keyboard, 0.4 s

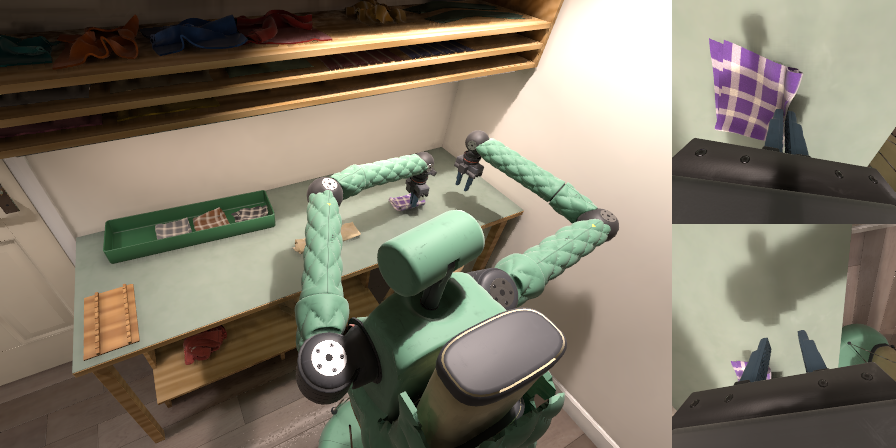R 580 913 1262, 0 100 0, 52 0 -86, 39. L 380 1001 1237, 0 100 -1, 36 -1 -93, 5. Base. Camera 1045, 3 68 74, 100 -4 0

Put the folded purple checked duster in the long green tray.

L> a16 r41 w14 e2
